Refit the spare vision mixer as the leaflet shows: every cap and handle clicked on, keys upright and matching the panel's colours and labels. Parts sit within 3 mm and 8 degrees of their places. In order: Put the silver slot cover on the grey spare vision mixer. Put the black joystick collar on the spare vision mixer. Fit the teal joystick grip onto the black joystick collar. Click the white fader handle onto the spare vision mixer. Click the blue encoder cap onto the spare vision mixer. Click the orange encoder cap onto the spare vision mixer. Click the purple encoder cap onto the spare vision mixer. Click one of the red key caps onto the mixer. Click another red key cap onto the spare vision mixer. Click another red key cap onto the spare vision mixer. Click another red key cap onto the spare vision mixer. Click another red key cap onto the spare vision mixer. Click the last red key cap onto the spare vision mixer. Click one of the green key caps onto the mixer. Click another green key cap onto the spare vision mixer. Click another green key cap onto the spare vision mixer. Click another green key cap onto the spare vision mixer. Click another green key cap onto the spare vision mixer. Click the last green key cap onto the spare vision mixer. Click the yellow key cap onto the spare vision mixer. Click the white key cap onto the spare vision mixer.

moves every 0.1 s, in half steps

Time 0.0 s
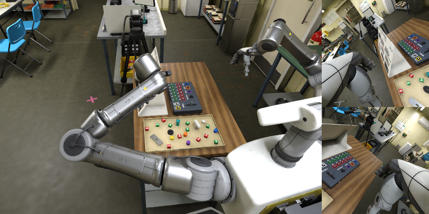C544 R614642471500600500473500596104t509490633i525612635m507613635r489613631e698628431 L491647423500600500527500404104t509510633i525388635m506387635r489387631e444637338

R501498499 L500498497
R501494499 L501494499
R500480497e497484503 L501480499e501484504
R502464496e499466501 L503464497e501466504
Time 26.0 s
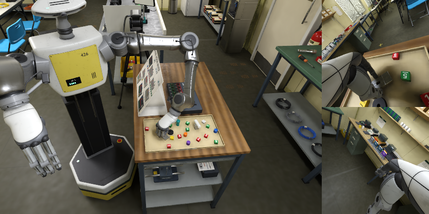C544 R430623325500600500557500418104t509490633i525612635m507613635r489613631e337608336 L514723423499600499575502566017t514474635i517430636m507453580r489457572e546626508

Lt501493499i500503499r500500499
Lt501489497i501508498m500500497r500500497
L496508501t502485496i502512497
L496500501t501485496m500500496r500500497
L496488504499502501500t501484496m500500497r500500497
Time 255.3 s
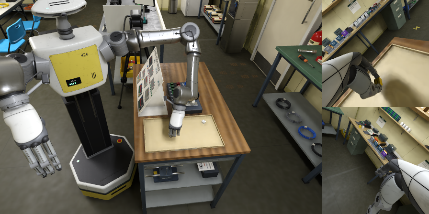C544 R430623325500600500557500418104t509490633i525612635m507613635r489613631e337608336 L528716419500600500524500597004t516464633i520435635m507453576r489456568e545614511

L505444539499554501500t504466484i503534483m500500497r500500497
L507452544497562503500t505465484i505533483m500500497r500500497
L507462544499566501500t505465484m500500497r500499497
L509470543500568503500t505466484m500500497r500499497
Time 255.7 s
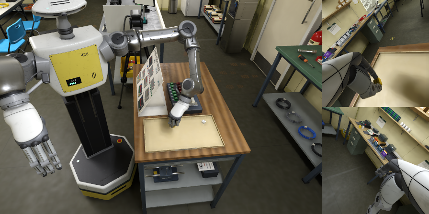C544 R430623325500600500557500418104t509490633i525612635m507613635r489613631e337608336 L529706428500600499562501578004t516464634i517434635m507453573r489456564e543616522

L510474544501568501500t505465484m500500497r500499497
L509480546501566501500t505465484m500500497
L509484546501568501500t505465484m500499498r500499498
L509486546501568501500t505465484m500499498
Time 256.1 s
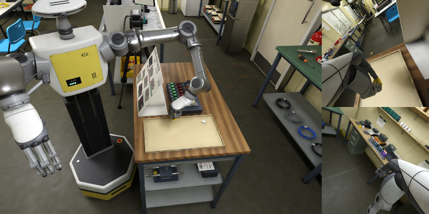C544 R430623325500600500557500418104t509490633i525612635m507613635r489613631e337608336 L531701437498600498592502539004t516464634i517434635m507453569r489455561e543617521

L509488546503568500500t505465484m500499499r499499499
L507492544503568500500t505465484e508500464
L507494544503568500500t505465484
L507494544503568500500t505465484
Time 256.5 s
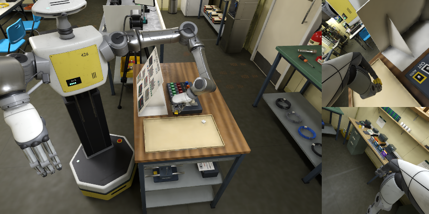C544 R430623325500600500557500418104t509490633i525612635m507613635r489613631e337608336 L533699447497600499600502491005t516464634i517434635m507452568r488454560e544616517

L507496547503568500500t505465484
L507500544503568500500t505465484
L506502546504568499500t505465484
L506506546504566499500t505465484
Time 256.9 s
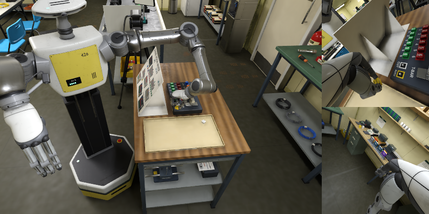C544 R430623325500600500557500418104t509490633i525612635m507613635r489613631e337608336 L535699457497600500583503444005t516464634i517434635m507452568r488454560e545616514

L509508546504566499500t505465484
L509512546504568499500t505465484
L507516544503568500500t505465484
L506520540503562500500t505465484
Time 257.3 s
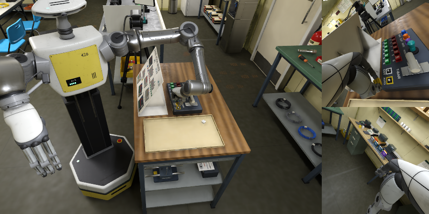C544 R430623325500600500557500418104t509490633i525612635m507613635r489613631e337608336 L537702466497600503547504412005t516464634i517434635m507452568r488454560e545615515

L505524536503554497500t505465484
L504530529503542497500t505465484e502502490
L502532520501530499500t504465484
L499526511500518500500t504465484
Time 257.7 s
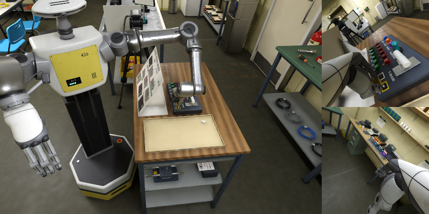C544 R430623325500600500557500418104t509490633i525612635m507613635r489613631e337608336 L538708472499600504517505402005t516464634i517434635m507452568r488454560e545615514

L498518507t504465484
L498510504501502499500t504465484
Lt504465484
Lt504465484
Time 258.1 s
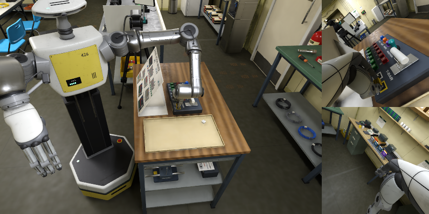C544 R430623325500600500557500418104t509490633i525612635m507613635r489613631e337608336 L539711473499600505513505401005t516464634i517434635m507452568r488454560e545617514

Lt504465484
Lt504465484
L500500497497500500500t504465484
L503500495t504465484
L503500495t504465484
L502500496499500499500t504465484
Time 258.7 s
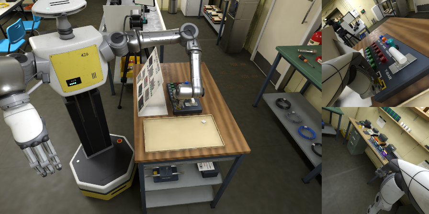C544 R430623325500600500557500418104t509490633i525612635m507613635r489613631e337608336 L539711472499600504513504401005t516464634i517434635m507452568r488454560e545617513

L499502499t504465484
L497504500t504465484
L497510500t504465484
L499514501t504465484
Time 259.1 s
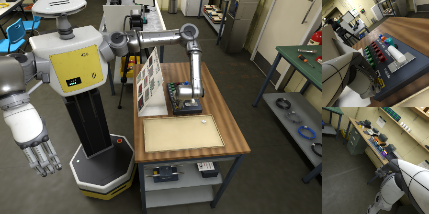C544 R430623325500600500557500418104t509490633i525612635m507613635r489613631e337608336 L539713472500600504513504401005t516464634i517434635m507452568r488454560e545618513

L499514501t504466484
L499514501t504466484
Lt504466484
L499510501t504466484i507534483
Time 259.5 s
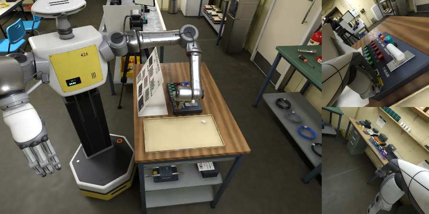C544 R429623325500600500557500418104t509490633i525612635m507613635r489613631e337608336 L539714472500600504513503401004t516463633i517434635m507452568r488454560e545619512

L499506501t504466484
L499500501t504466484
L499492501t504466484
L499488501t504466484
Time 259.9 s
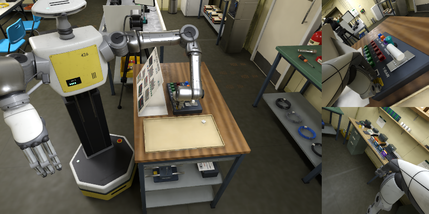C544 R430623325500600500557500418104t509490633i525612635m507613635r489613631e337609336 L539714472500600504513503401004t516463633i517434635m507452568r488454560e545618513

L499492501t504466484
L499496501t504466484
Lt504466484
Lt504466484
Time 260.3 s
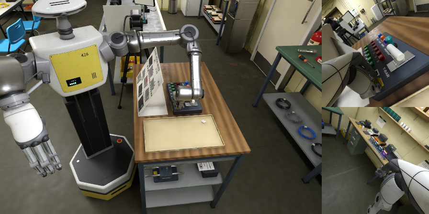C544 R430623325500600500557500418104t509490633i525612635m507613635r489613631e337608336 L539714472500600503513503401004t516463633i517434635m507452568r488454560e545618513

Lt504466484
Lt504466484
Lt503474489i505527488
L497496500t501491497i502509497
L497498500t500501500i499500500
L499496501i499500500
Lt500501500i499500500
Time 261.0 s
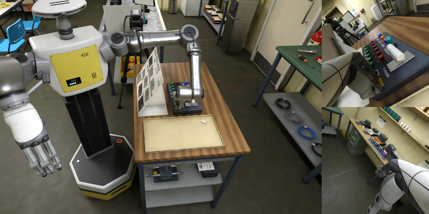C544 R430623325500600500557500418104t509490633i525612635m507613635r489613631e337608336 L540714472500600504513504401008t516466634i516432635m507452568r488454560e545618513

Li500500499
L497494500t500502499i500498499
L497488500t499508500i500493500m500501503r500501503
L499482501t498511500i500488500m500500505r501502506
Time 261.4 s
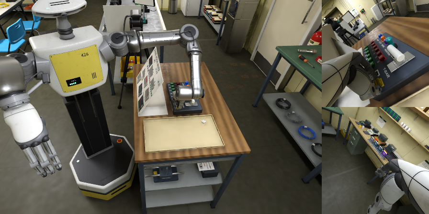C544 R430623325500600500557500418104t509490633i525612635m507613635r489613631e337608336 L540713472500600503513503401012t516468633i516429635m507452569r488454561e545618513

L499480501i500491501m500503506r501502508
L500476500500502500500i500496500m500501508r501502507
L504464496500506500500i500501500r500501505
L513452491500514500500t500500501i500501500m499499505
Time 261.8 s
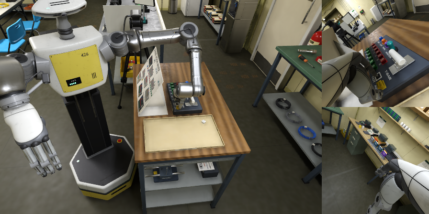C544 R430623325500600500557500418104t509490633i525612635m507613635r489613631e337608336 L540707471500600503511503401024t514477633i516421635m507454578r490457570e545615514

L529444482500526500500
L545442473499538499500
L557450468499546499500
L562462464499550499500
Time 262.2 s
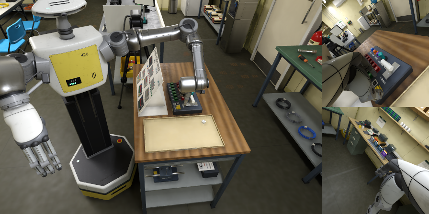C544 R430623325500600500557500418104t509490633i525612635m507613635r489613631e337608336 L550696466500600502486502401024t514477634i516421636m506453580r489457571e544610514

L565476461499552499500
L566488460499554499500e501486480
L565504461499556499500
L563520463497554500500
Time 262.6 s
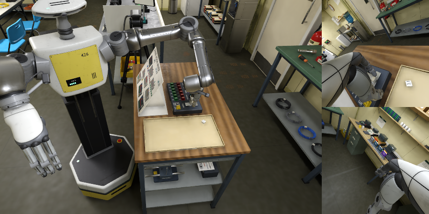C544 R430623325500600500557500418104t509490633i525612635m507613635r489613631e337608336 L564694458500600502449502414024t514477634i516421636m506453580r489457571e544607512

L557542465497550500500
L553558469499544499500
L539568478499532499500
L523572487499522499500
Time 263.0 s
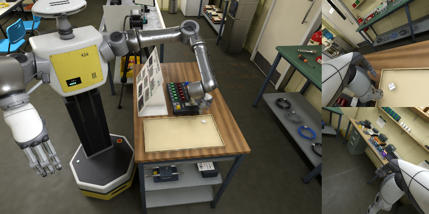C544 R430623325500600500557500418104t509490633i525612635m507613635r489613631e337608336 L575705451499600502425501434024t514477634i516421636m506453580r489457571e545612508

L510564494497512497500
L503550497496506498500
L500534500
L497520500
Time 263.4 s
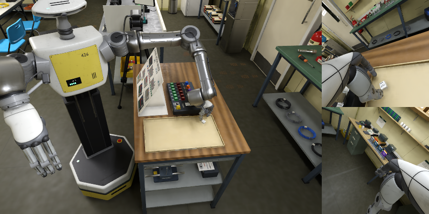C544 R430623325500600500557500418104t509490633i525612635m507613635r489613631e337608336 L578716450500600500421500438024t514477634i516421636m506453580r489457571e546617505

L496510501
hold
hold
hold
L499506499500502500500t501496500i500504500
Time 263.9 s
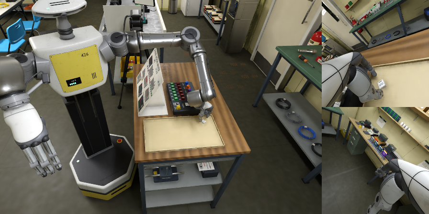C544 R430623325500600500557500418104t509490633i525612635m507613635r489613631e337608336 L577718450500600500421500438024t514477634i516421636m506453580r489457571e546618505

L500514497t501494500i500505500
L499518499i500505500
L499518499t501495500i500505500
L497514500t501495500i500505500
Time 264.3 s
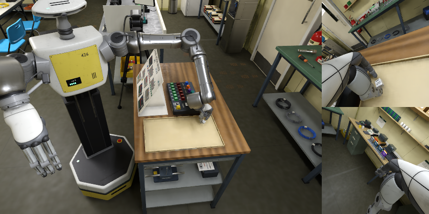C544 R430623325500600500557500418104t509490633i525612635m507613635r489613631e337608336 L578722449500600500421500439015t515471634i517426636m506453580r489457571e547620503

Li500506500
L497500503t501496500i500506500
Lt501496500i500506500
Lt501496500i500506500
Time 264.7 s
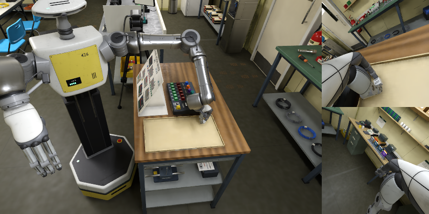C544 R430623325500600500557500418104t509490633i525612635m507613635r489613631e337608336 L577723450500600500421500439007t516466635i517432636m506453580r489457571e547621503

Lt501494498i501508498
Lt502480493i503521492m500500497r500499498
L497496500t504467485i506532484r500500497
L497488500t505463483i507534482m500500496r500500497
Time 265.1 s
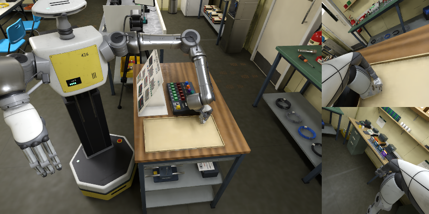C544 R430623325500600500557500418104t509490633i525612635m507613635r489613631e337608336 L577723450500600500421500439005t516465634i517435635m506453578r489456569e547621503

L497478503499498499500t504462482i507535482m500500497r500500497
L493460507499490499500t504463483m500500497r500500497
L487444509501478499500t504463483m500500497r500500497
L478436517503462500500t504463483m500500497r500499497
